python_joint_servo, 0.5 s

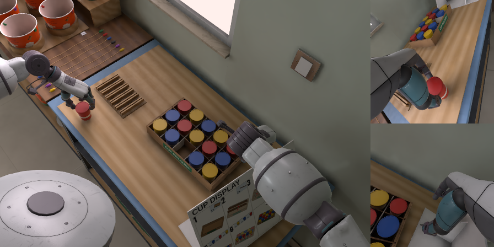R joints 151 58 -116 123 63 -79 91, 702 -264 182, -1 0 -100, 92 -40 -1, 47, tips 21 11 153, 22 104 154, 9 54 93. L joints 133 86 -106 110 116 -57 -50, 607 431 89, 0 0 -100, -45 90 0, 33, tips 22 -20 153, 22 -93 154, 9 -54 90. Torso joints 333. Camera 112 -285 1169, 49 24 -84, 48 -88 2
right.servo_j([2.632, 1.016, -2.025, 2.149, 1.105, -1.381, 1.592])
right.gripper.move(0.047)
right.move_thumb(0.021, 0.011, 0.153)
right.move_index(0.022, 0.104, 0.154)
right.move_middle(0.009, 0.054, 0.093)
left.servo_j([2.321, 1.504, -1.842, 1.916, 2.021, -0.994, -0.865])
left.gripper.move(0.033)
left.move_thumb(0.022, -0.020, 0.153)
left.move_index(0.022, -0.093, 0.154)
left.move_middle(0.009, -0.054, 0.090)
torso.move(0.333)

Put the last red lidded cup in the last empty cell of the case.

right.servo_j([2.630, 1.016, -2.022, 2.148, 1.105, -1.382, 1.591])
right.move_index(0.022, 0.105, 0.154)
right.move_middle(0.009, 0.054, 0.092)
left.servo_j([2.468, 1.428, -1.835, 2.004, 1.992, -1.041, -0.625])
left.gripper.move(0.017)
left.move_thumb(0.022, -0.026, 0.152)
left.move_index(0.023, -0.087, 0.153)
left.move_middle(0.009, -0.054, 0.084)
